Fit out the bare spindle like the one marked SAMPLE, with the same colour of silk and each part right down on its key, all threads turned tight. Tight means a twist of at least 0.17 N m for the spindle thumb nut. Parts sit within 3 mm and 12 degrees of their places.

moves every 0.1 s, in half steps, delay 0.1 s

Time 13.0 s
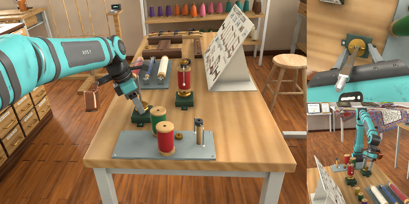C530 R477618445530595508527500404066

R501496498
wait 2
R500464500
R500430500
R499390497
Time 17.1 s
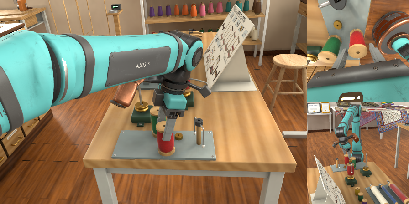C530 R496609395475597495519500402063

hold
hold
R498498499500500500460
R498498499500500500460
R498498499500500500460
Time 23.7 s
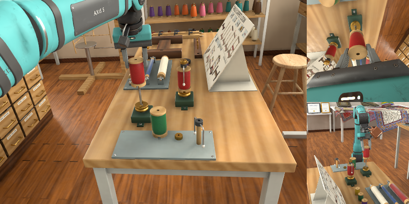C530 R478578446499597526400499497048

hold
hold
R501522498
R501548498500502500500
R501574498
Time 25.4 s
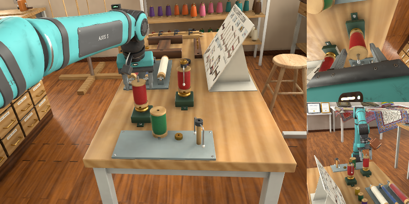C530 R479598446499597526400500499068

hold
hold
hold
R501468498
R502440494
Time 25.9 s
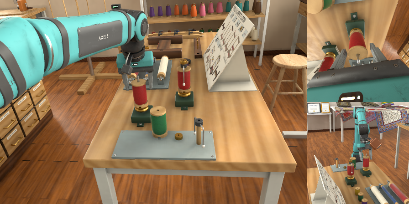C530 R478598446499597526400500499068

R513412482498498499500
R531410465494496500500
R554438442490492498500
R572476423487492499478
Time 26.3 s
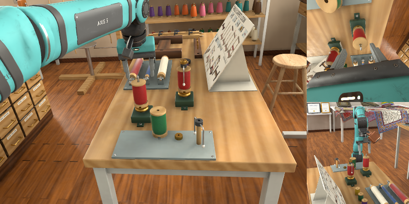C530 R481586444499597525400500498068

R582508409485490499500
R585522406485490499500
R584526408485490499500
R584526408485490499500
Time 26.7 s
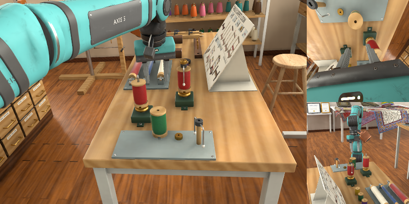C530 R496586428499599516400500491046

R584526408484490498500
R584526408484492498500
R584528408484492498500
R580528413486492497500
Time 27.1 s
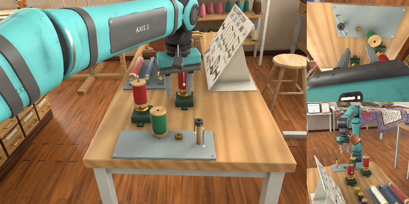C530 R512591412498600507401499485046

R560538433489492496500
R538544457493494497500
R516534480
hold
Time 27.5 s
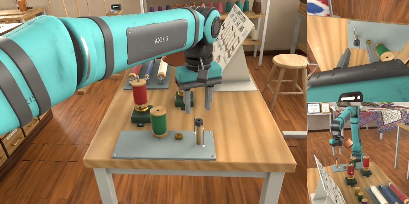C530 R522597401500600501402500481046

hold
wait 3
R496498500
hold
R496496500
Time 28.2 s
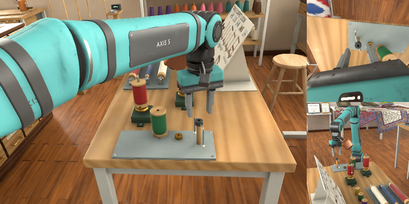C530 R523599401500600500402500481046

hold
hold
hold
R498516499
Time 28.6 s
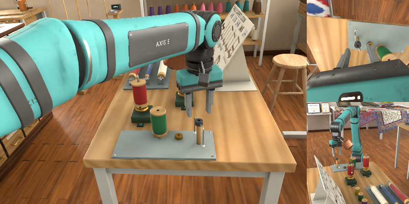C530 R522599401500600500402500481046

R498532499
R498544499
R498542499
R498528499
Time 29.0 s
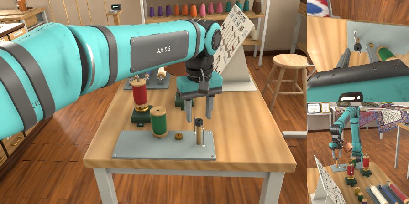C530 R522604401500600500402500481046

R499516497
hold
hold
hold
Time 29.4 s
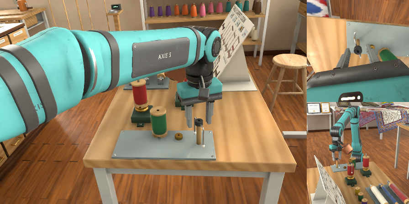C530 R522608401500600500402500481046

R496496499500500500460
R496496499500500500460
R498496499500500500466
hold
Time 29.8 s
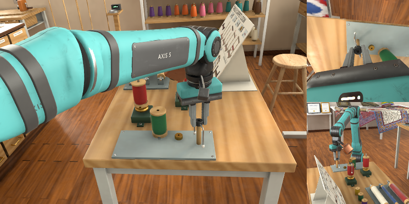C530 R522608401500600500402500481022

hold
hold
R496468499
R495440502
R481412516500504500500
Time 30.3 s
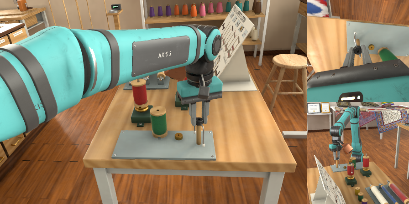C530 R522606401500600500402500481022

R464406531500508500500
R443416553500514500500
R429430569500516500500
R419444578500518500500
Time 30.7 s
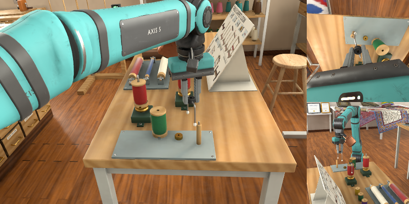C530 R516590407500600500401500486022

R417448582500518500500
R416448581500518500500
R417446582502518501500
R417448582502518501500
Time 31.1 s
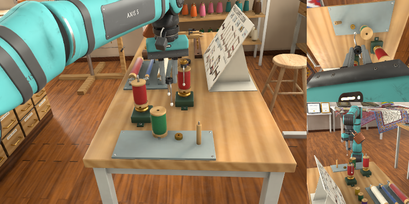C530 R502581422500600500400500498022

R418450580502518501500
R418450580500518500500
R419458578500518500500
R429496567500516500500
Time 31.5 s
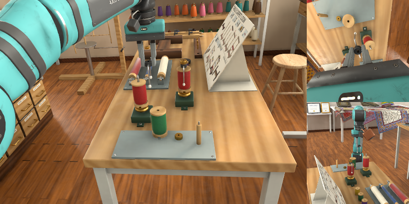C530 R487573436500600500400500509022

R446536552502512501500
R470560529
R488556510
R498538499
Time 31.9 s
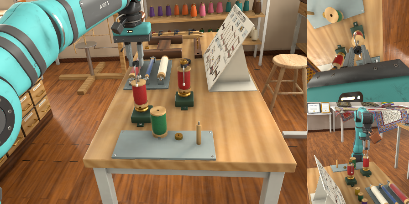C530 R478579445500600500401500516022

R500516496500500500500
R499502497
hold
hold
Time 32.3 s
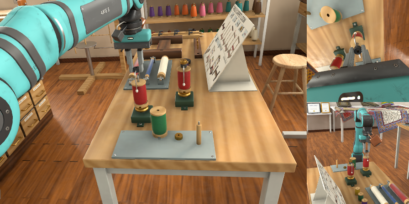C530 R478582445500600500401500516022

hold
hold
R501496496
R503496497
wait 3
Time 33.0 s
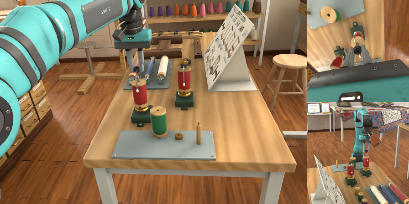C530 R479582445500600500401500516022

R499508497
R499516497
R499520497
R499518497
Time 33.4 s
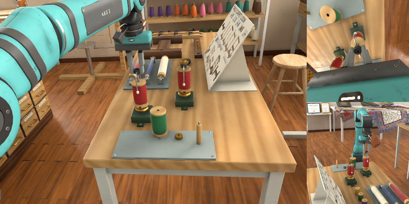C530 R479584445500600500401500516022

R499516497
R499514497
R499514497
R501514498
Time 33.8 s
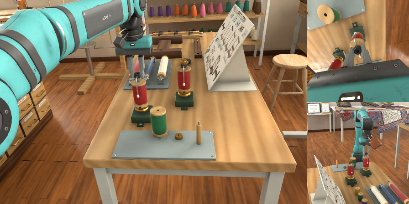C530 R478588445500600500401500516022

R501514498
R501514498
hold
hold
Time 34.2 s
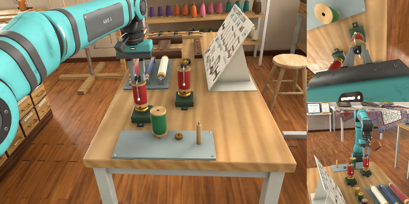C530 R479591445500600500401500516022

R499502497
hold
hold
R499502497500500500519
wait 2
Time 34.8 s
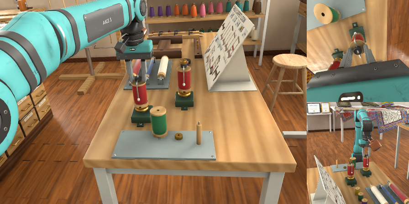C530 R479591445500600500401500516041

hold
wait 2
R501466498
R502438494500504500500
R512430481500516500500
